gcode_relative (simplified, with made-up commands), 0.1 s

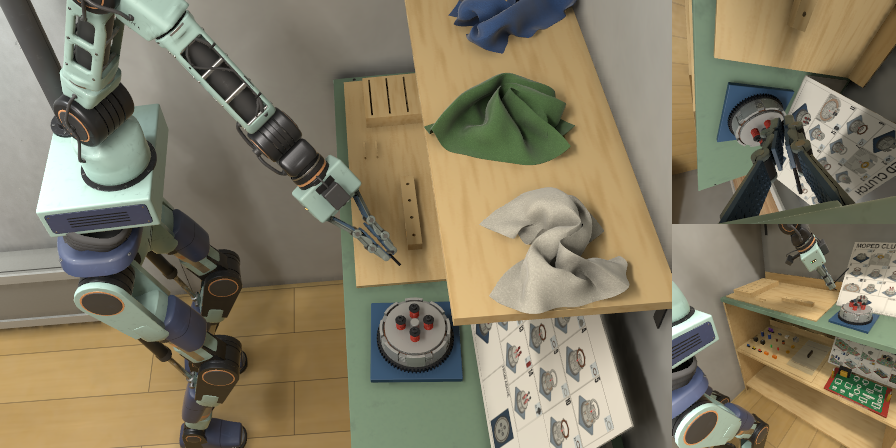R 521 -271 1011, 56 -32 -77, 78 52 35, 4. Base. Camera 476 -1106 2109, -2 63 -77, 99 -8 -9

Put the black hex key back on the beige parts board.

G91 G1 X-2.9 Y10.6 Z-1.0 A-7.5 B3.3 C7.8 S0.0
